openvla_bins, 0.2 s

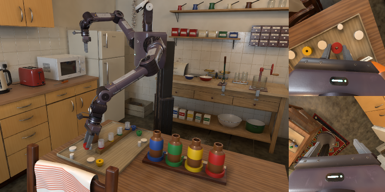R -499 -390 1739, -2 96 29, -33 -28 90, 110. L -306 254 1080, -33 94 9, -52 -26 81, 36. Base. Camera 646, 3 -96 -29

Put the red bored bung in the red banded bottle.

128 128 128 128 128 128 255 160 120 117 129 124 125 61 128 128 128
